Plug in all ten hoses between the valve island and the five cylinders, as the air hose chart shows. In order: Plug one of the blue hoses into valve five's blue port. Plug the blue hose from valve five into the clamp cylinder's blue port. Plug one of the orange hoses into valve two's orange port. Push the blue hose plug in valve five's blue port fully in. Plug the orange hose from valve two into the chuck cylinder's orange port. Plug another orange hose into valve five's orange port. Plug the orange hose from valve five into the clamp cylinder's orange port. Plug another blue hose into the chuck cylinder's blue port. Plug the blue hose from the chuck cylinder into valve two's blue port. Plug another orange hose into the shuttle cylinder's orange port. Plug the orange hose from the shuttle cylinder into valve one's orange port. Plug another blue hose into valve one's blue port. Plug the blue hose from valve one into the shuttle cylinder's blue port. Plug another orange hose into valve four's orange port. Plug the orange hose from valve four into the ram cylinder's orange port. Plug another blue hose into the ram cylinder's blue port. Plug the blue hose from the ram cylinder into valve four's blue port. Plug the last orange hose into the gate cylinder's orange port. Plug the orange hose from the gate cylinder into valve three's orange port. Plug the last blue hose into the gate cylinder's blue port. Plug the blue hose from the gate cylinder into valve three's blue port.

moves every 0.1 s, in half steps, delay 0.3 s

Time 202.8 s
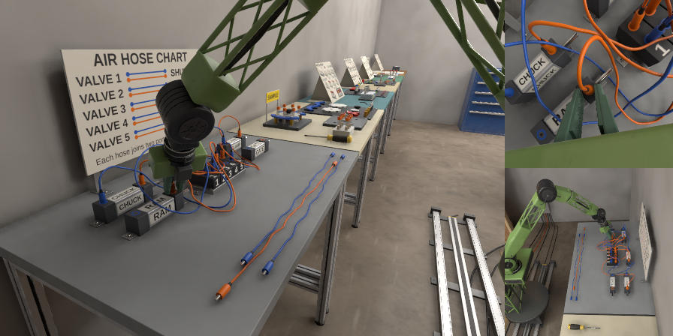C522 R451587414473587542584500554019e555457377

R520432472490508494500
R522432470482514490500
R526440472474520486503
R528442470470522484500
R532446466470520486500
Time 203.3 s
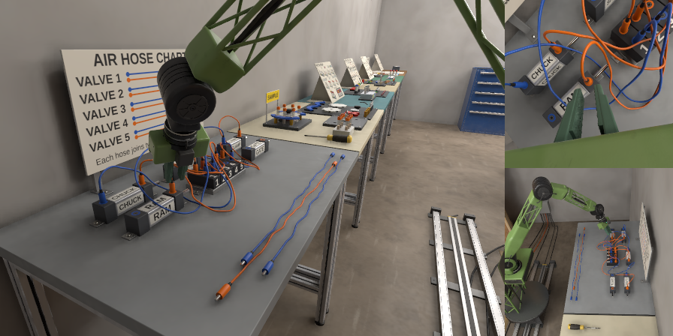C522 R455575409477589538586501551019e564450374

R536450464470520488500
R544454465468522488500
R551462463466522490500
R555472463468522490500
R561480463468520492500
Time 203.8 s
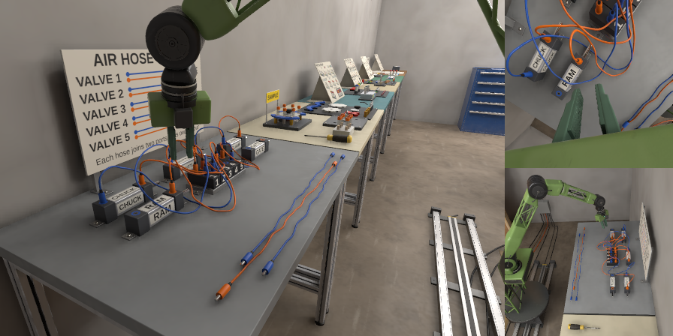C522 R463560400493598517594501533022e571445376

R561498463466520492500
R562510465466522494500
R560520467466522496500
R558528469466522498500
R554536471466522498500
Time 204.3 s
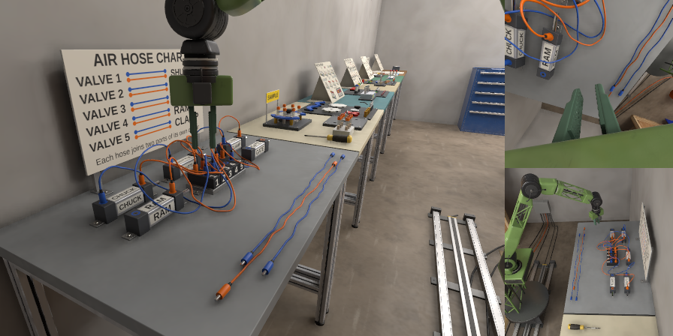C522 R478555390501599488599501515022e580439380

R550542471466522498500
R546548473468522500500
R540550473468520502500
R536554471468520504500
R528558472468522506500
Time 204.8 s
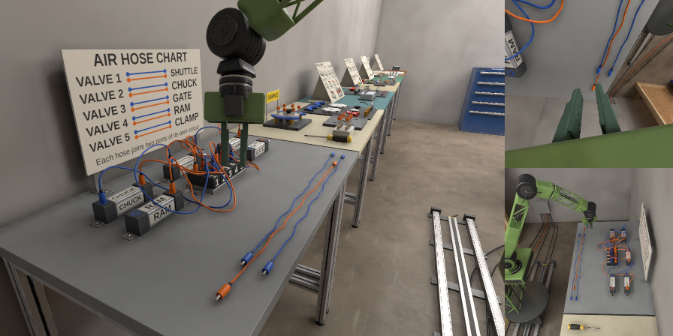C522 R493564382497591460600500494022e585437385

R522558472468522506500
R514560472468522508500
R508556474470518508500
R502544482478514508500
R498530488486510506500
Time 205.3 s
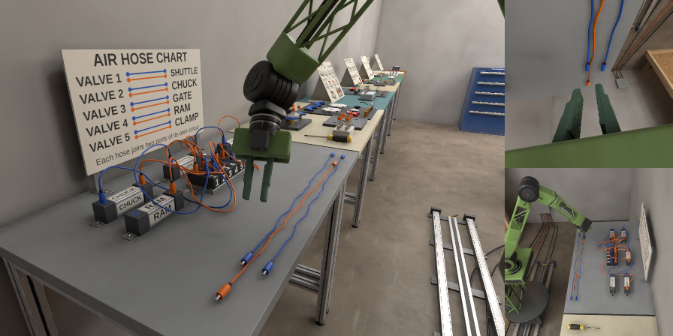C522 R500578374483576437597500475022e579442392

R498516492492506502500
R500508496
R500502500498500500500
hold
R500500500
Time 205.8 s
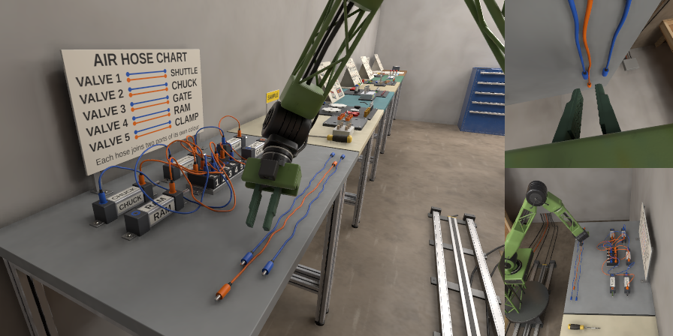C522 R501587370473565428594500465022e573447396

hold
R494502492496504502494
R486504478490510506500
R480512466484514508500
R479518460480518508500
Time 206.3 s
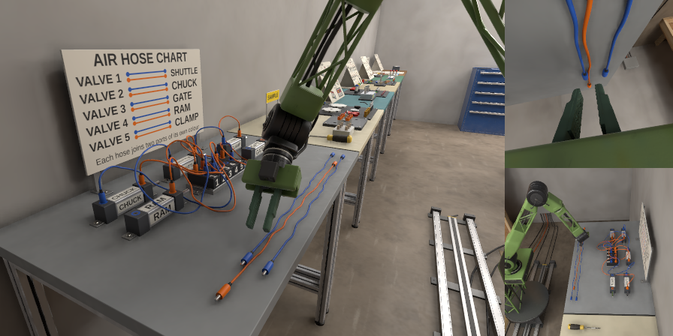C522 R501587370473564428594500465022e572447396

R480524468482516508500
R486524480488510506500
R492522490
R496520496498502502500
R498514500
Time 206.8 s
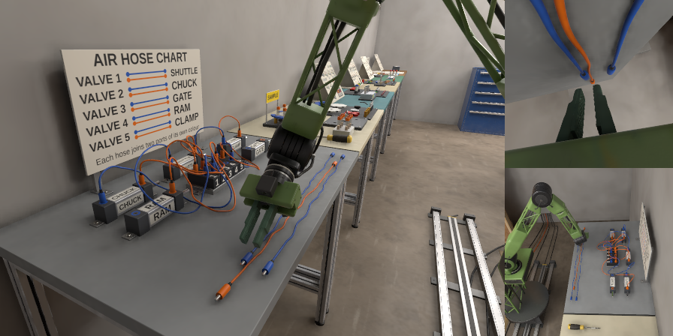C522 R496591362461552424589500454016e565452396

R494508504
R490502506
R488500508
R488502506
R494504502
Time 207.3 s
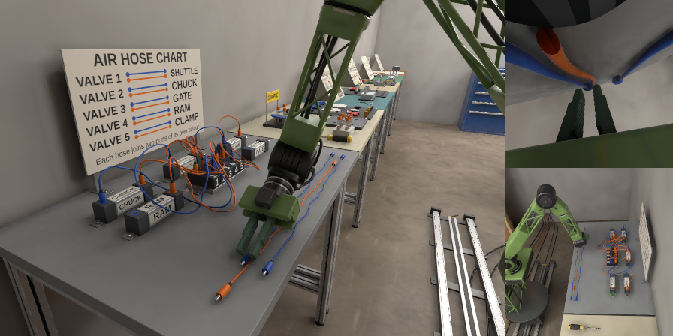C522 R495595361458549424588500452016e561456397

R498506500
hold
R500502500
R500502500
R500502500500500500484
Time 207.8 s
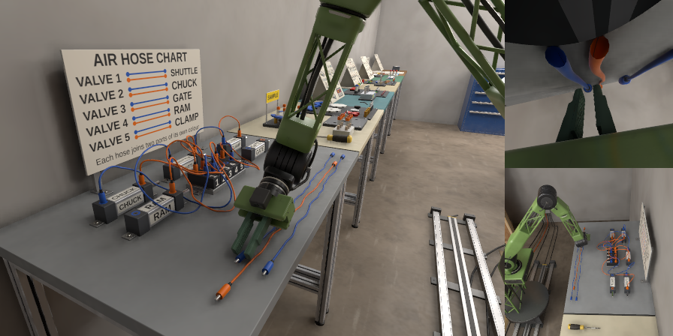C522 R492596362458549424588500452017e559457398

hold
hold
hold
hold
hold
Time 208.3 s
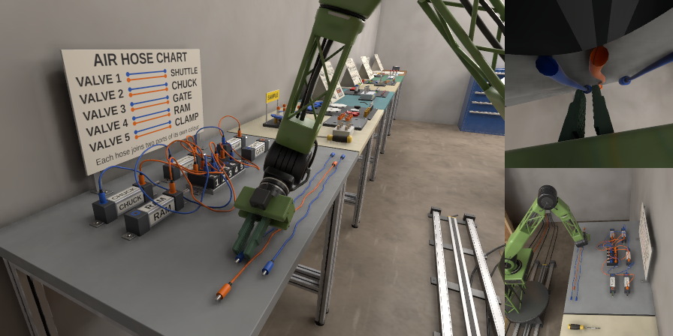C522 R493596362458549424588500452012e559457398

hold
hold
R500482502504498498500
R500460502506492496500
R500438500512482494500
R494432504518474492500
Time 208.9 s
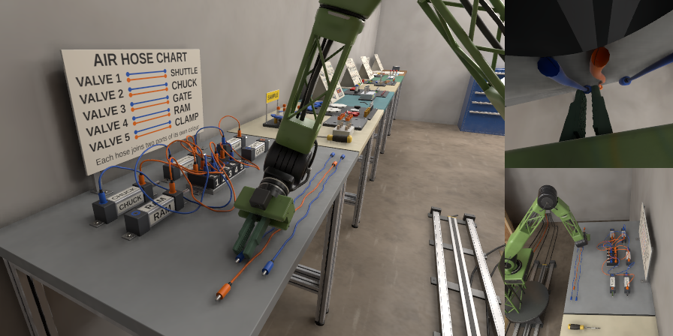C522 R492596362458549424588500452011e559457398

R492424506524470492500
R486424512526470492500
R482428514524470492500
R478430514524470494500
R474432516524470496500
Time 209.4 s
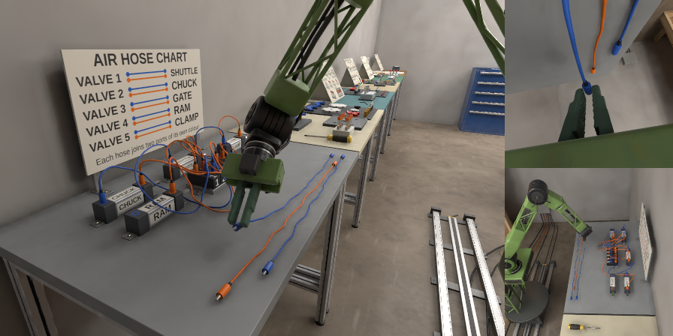C522 R491577363479565427596501473013e573445390

R472430518524470498500
R468436520524470498500
R466436520524470500500
R462438521524470502500
R460440525524470504500
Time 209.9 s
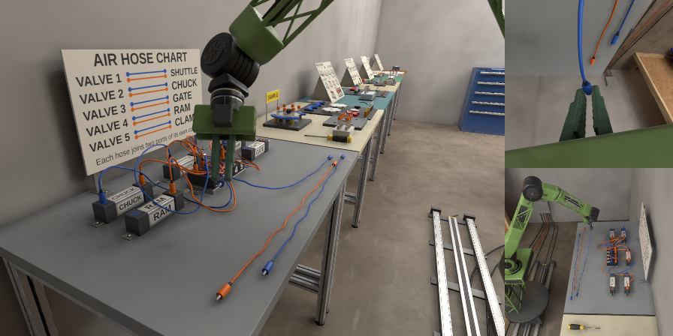C522 R484558368500580441600500501011e577442384

R456442525524468504500
R454444525524468506500
R452446527524470508500
R450446527524470508500
R446450529524470510500
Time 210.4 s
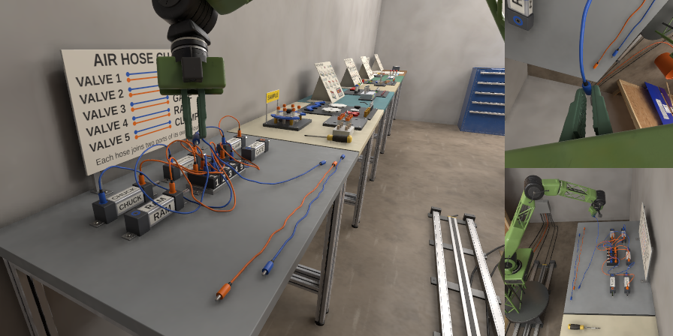C522 R474543374511591459596501527011e574443381

R442458531524470512500
R442460531522470512500
R438466531520470514500
R432482533520470516500
R432498533520470516500
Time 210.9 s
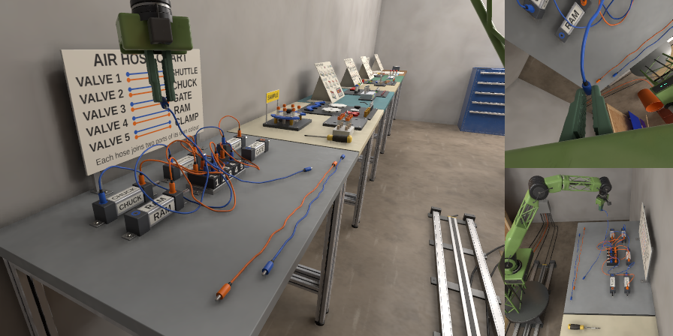C522 R458529383509598485584501555011e565449377

R440530525520470518500
R456558517518470520500
R474570506516470520500
R486576500516470520500
R494580496514468522500
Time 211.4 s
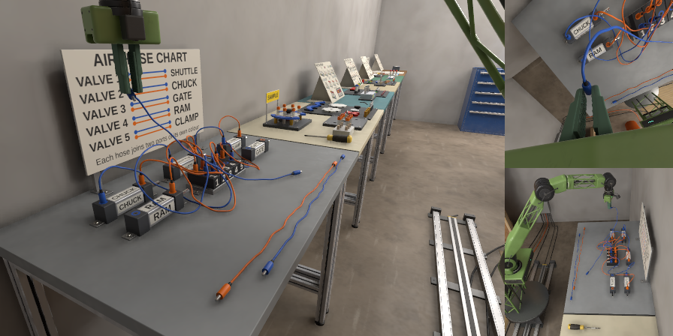C522 R443530390498600502567500574011e559454376

R498580494512468524500
R498582496512470524500
R498580494510470524500
R500580494508470524500
R500580494508470524500
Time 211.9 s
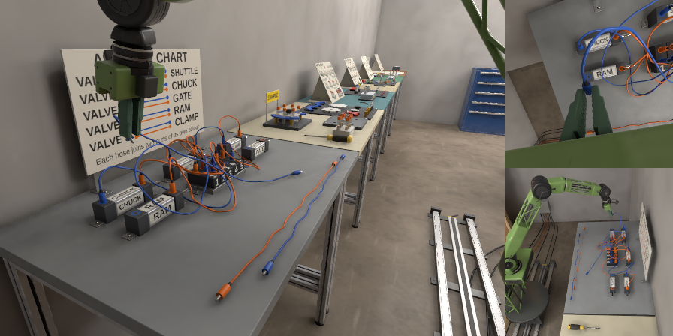C522 R440550390477597511544501590011e562451373

R496582494506470524500
R494580494504474522500
R496572498502484514500
R496558500
R498538500
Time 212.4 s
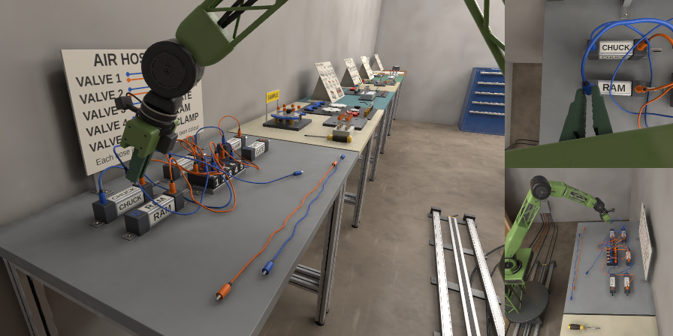C522 R438574388452588507515500599011e562451374

R498518500500500500500
R500504500
hold
hold
hold
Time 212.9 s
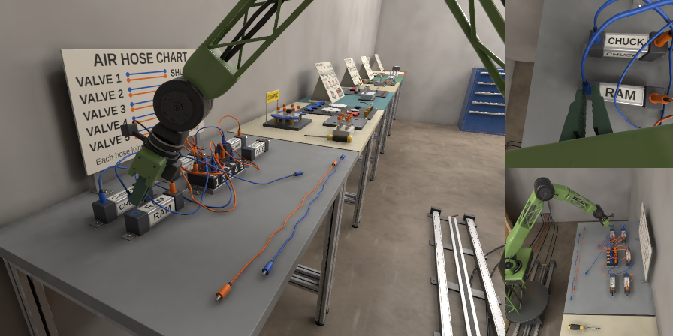C522 R437582388450586506513500599011e558454375

hold
hold
hold
hold
R500508498
R500518498
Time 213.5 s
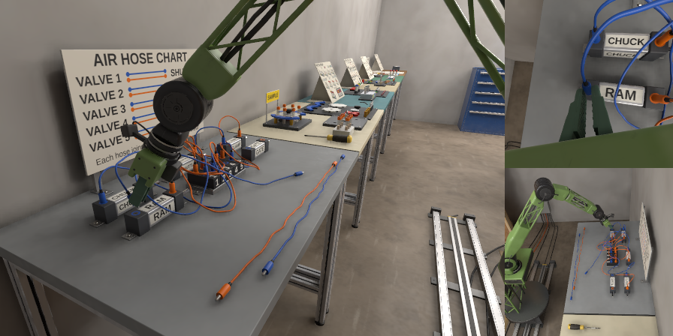C522 R437583388450586506513500599011e558454375

R500520498
R500516500
R500514500
R500518500
hold
R502518500
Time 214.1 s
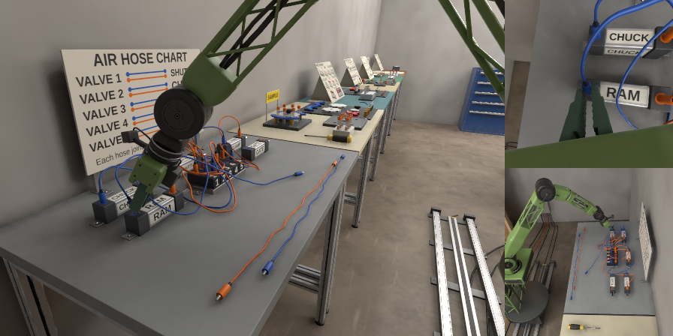C522 R437586388450586506513500599011e556456375

hold
hold
R502504500
R500490498500498496500
R500488498500490498500
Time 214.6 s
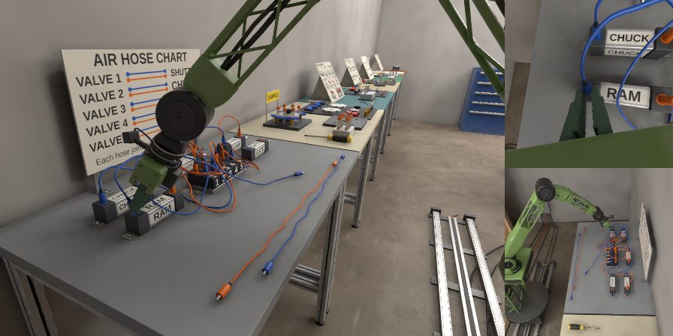C522 R437586388448585506513500599011e556456375

R498488498500482502500
R496494500500476504500
R496496498500476504500
R498496498500478506500
R498498498500480508500
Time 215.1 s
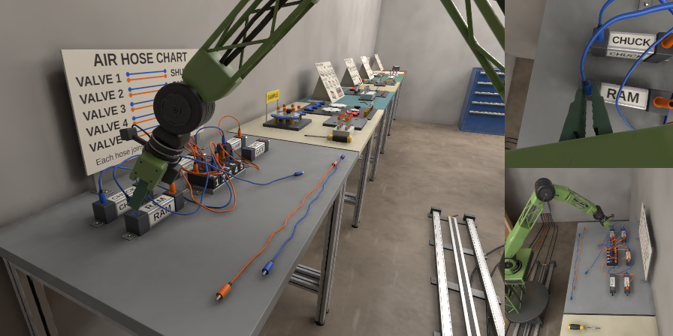C522 R437584387449586502504500600011e558455376

R500498498498482508500
R498498498498484510500
R498496498498486510500
R498498498498488512500
R498500500498490512500
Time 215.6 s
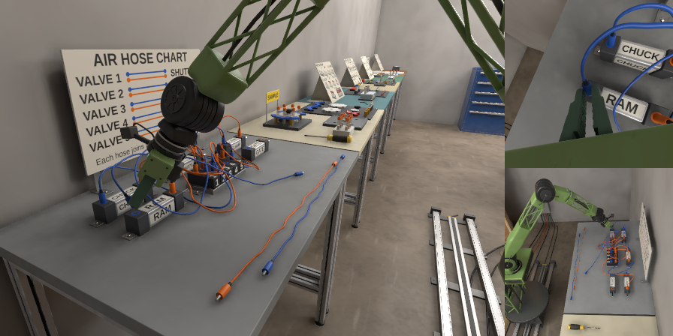C522 R437583387445583492487500599011e558455379

R498500500498490512500
R498498500496492514500
R498500500496492516500
R500500500496492518500
R498500500494494520500
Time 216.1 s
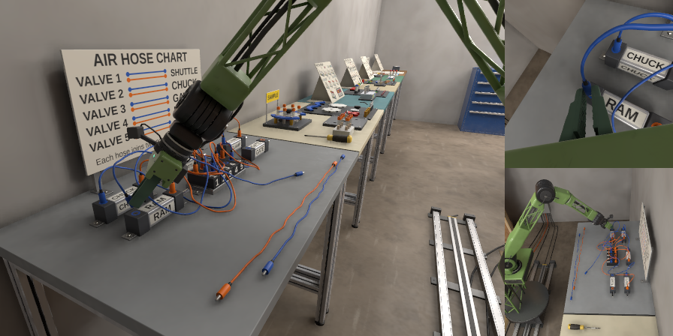C522 R436583386437576484475500597011e559455383

R498500500492496522500
R498502502492496526500
R500502502492496530500
R498500502494498520500
R498500502498500508500
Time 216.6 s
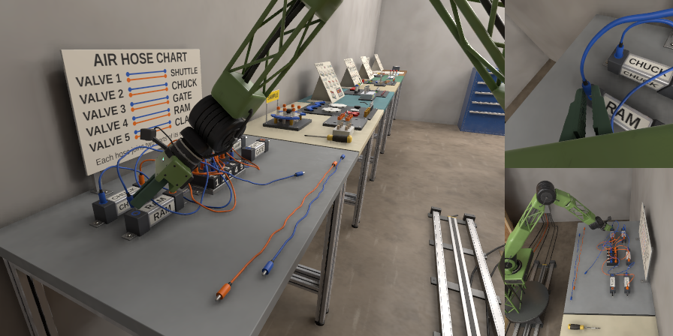C522 R436583386426563476470501595011e557457386

hold
hold
hold
hold
R502504500
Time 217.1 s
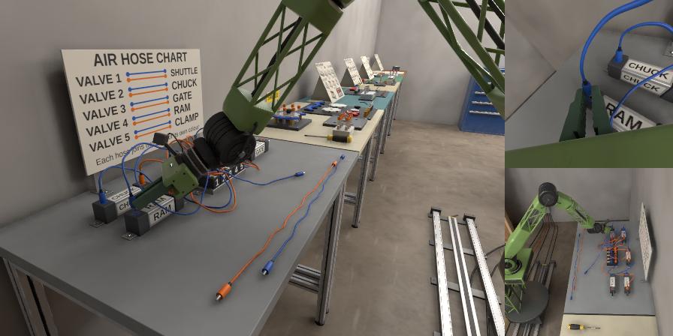C522 R435583387419553474469500595011e556458388

R502510500
R500512500
R500512500
R502512500
R500514500
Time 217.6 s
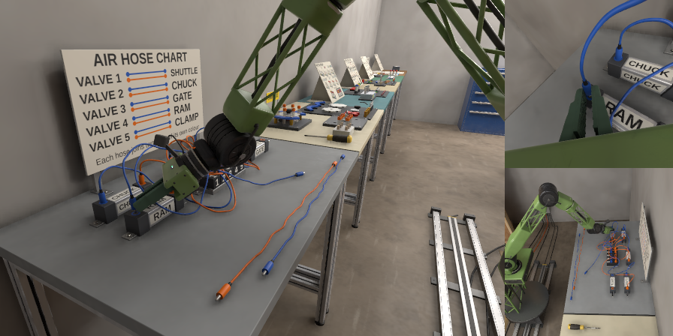C522 R436585387419553474469500595011e555459388

hold
R500510498
hold
hold
R500514500
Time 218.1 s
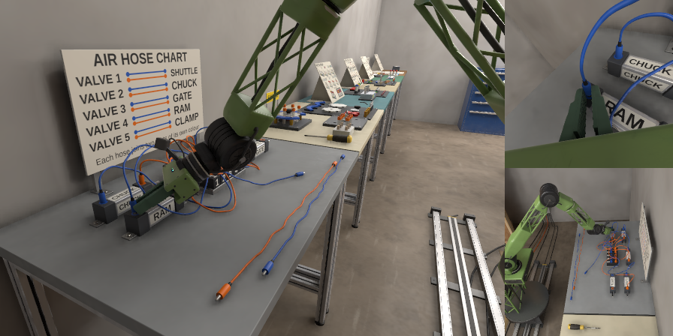C522 R436585387419552474469500595011e554460389

R500518500
hold
R500518498
hold
hold
R500510500
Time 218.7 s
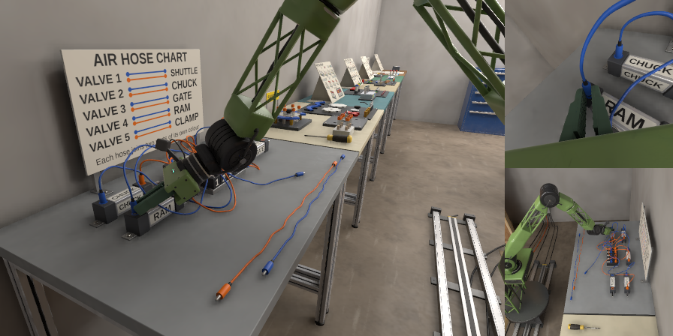C522 R436586387418551473469500595011e554460389

R500502500500500496510
R500500498500500496503
hold
R498494500
R500488502
hold
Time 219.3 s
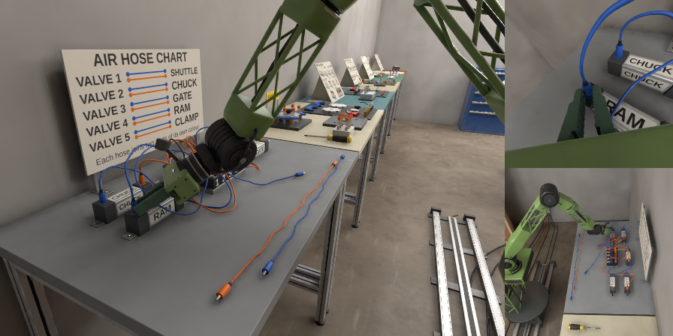C522 R436586387419552473469501595014e554460389

R500498500
hold
R500500498500500500486
R500500500
hold
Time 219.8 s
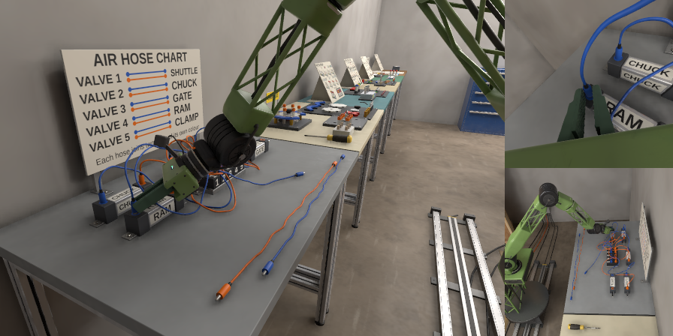C522 R436584387419553474469501595014e555459388

hold
hold
hold
hold
hold
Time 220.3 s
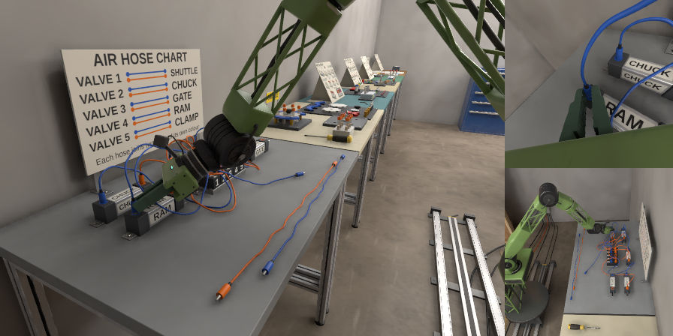C522 R436584387419553473469501595011e555459388

R502504500
R502506500
R502512500
R500516500
R500520500
R500522500502500496500
R500522500
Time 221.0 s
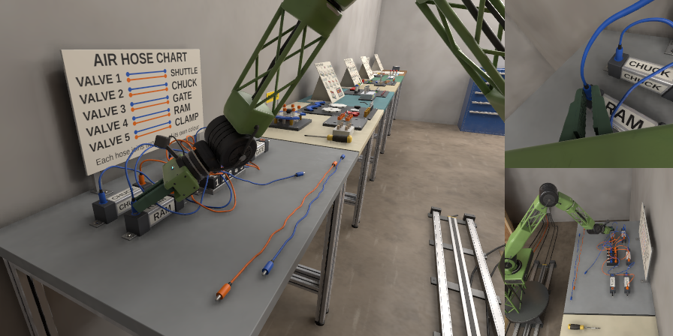C522 R436584387418551473469500595011e555459389

R500512500
R500504500
R502498500
R502496500
hold
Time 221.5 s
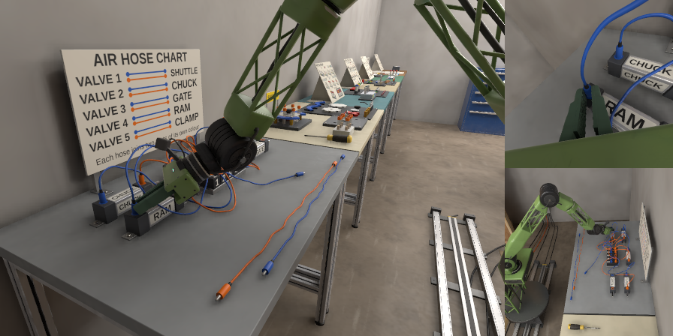C522 R436585387419552474469500595011e554460389

hold
R500504500
R500514500
hold
hold
R500508500
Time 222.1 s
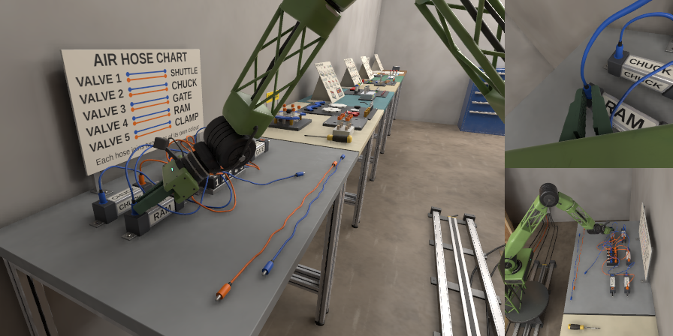C522 R436585387419553474469500595011e555459388

R500500500
hold
hold
R500498500500500500510
R500498500500500500508
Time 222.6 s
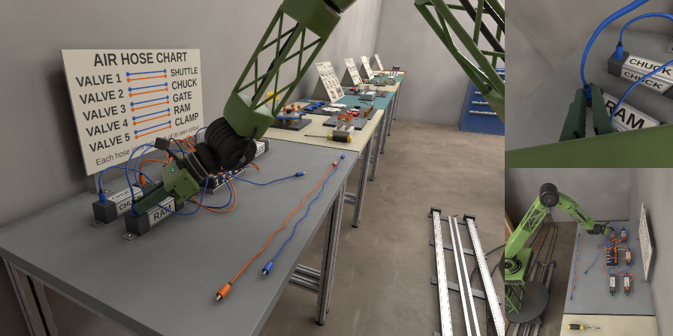C522 R436585387419553474469500595011e555459388

hold
hold
R502498500
R510494504
R522486506
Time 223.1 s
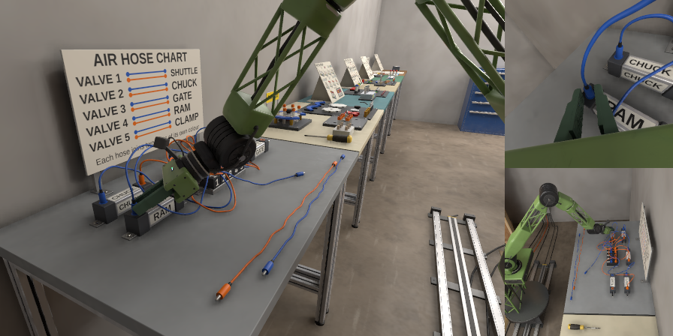C522 R436585387419553474469500595019e555459388

R538466513
R550446519500500498500
R556444523502498490500
R552454521506498480500
R546464521508498476503
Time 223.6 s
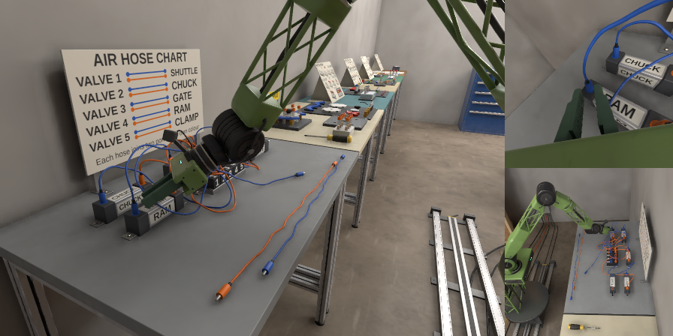C522 R442580389419553474469500595019e559456389

R540468519508498478500
R534476518506498480500
R532476516506498482500
R532478518506498480500
R532480518506498480500
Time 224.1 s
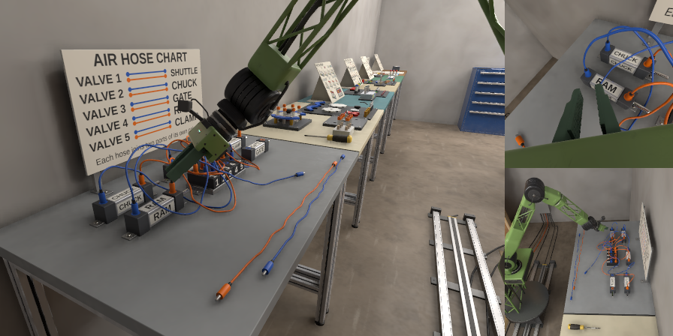C522 R454569394430567476468500595022e575444388

R534478520506498482500
R536480520506498482500
R538480525508498480500
R540478529508498476500
R544478531508498476500
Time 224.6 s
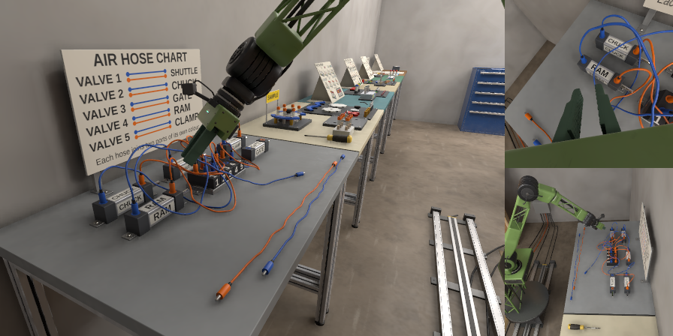C522 R464562400443580479466500594022e585438388

R549478537510498472500
R557474545512498468500
R563476553514498464500
R567480559515498462500
R567486561515496462500
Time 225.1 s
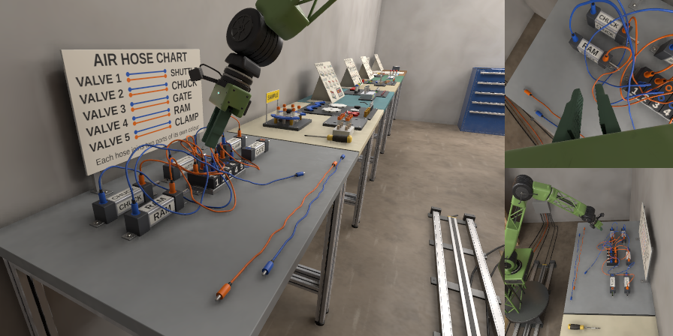C522 R475557408461591485465500593022e590435388

R567490563514496464500
R565496563514496464500
R563504563515498462500
R561512563515498462500
R561518561515496462500
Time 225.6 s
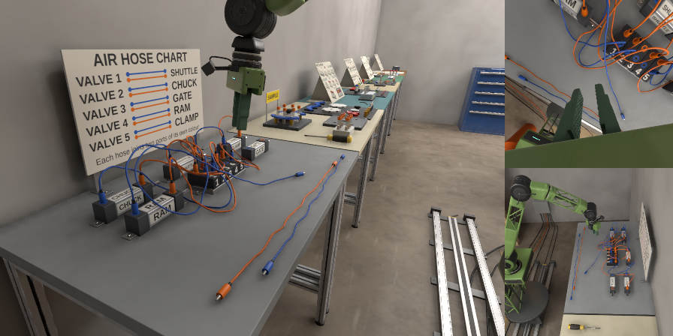C522 R492552424492600497462500593022e593434390

R561526561514496464500
R559534559516496464500
R559542555516496464500
R555548549515496462500
R551556545515496462500
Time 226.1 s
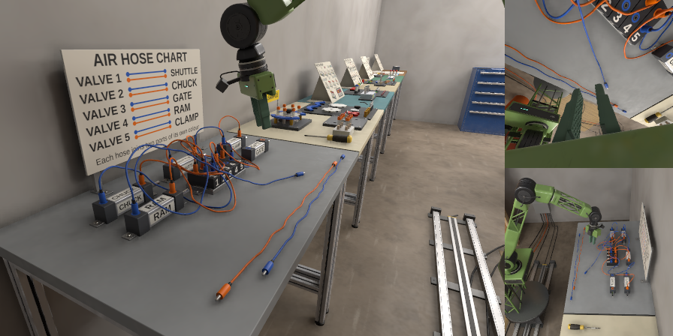C522 R510557442527596512460500592022e586439397

R547562539516496464500
R546566533516496464500
R542570527516496464500
R534568520514498468500
R526554512510498474500
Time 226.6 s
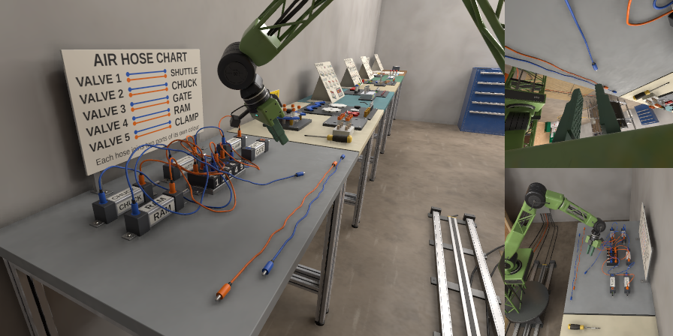C522 R524571454554580526457499590022e573449403

R516538506506498482500
R510520502504498490500
R504508500
hold
hold
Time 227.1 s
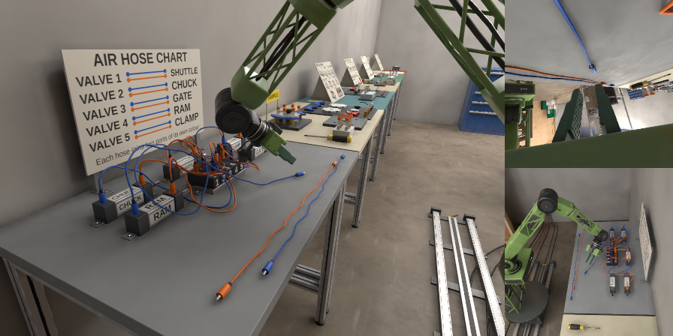C522 R530583458568565534455500589022e561459406

hold
R514510514504496492500
R528520528508492486500
R533532536510488482500
R536534532510486482500
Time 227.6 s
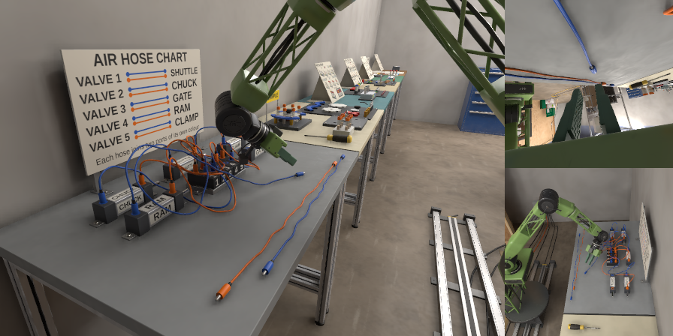C522 R530584458568564535455500589022e560459406

R526538524508490486500
R516534514504496492500
R506524506502498496500
R502518502
R500510500
